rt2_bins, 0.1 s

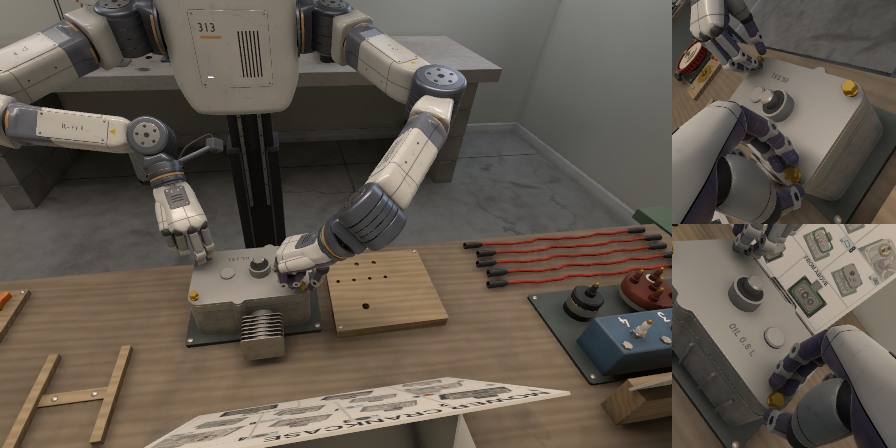R 455 -85 117, 5 1 -100, 92 39 5, 17, tips 15 31 124, 24 63 125, 7 63 125, -10 40 66, -22 39 60. L 564 104 119, -2 -3 -100, 45 89 -4, 17, tips 15 -31 124, 23 -63 126, 6 -63 125, -10 -40 66, -21 -39 60. Base. Camera 991 80 604, -76 14 -63, 16 99 3

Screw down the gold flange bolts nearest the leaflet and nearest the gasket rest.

0 128 128 128 128 128 158 209 128 128 128 128 128 128 128 128 128 128 128 128 128 128 128 128 128 128 128 129 158 209 128 128 128 128 128 128 128 128 128 128 128 128 128 128 128 128 128 128
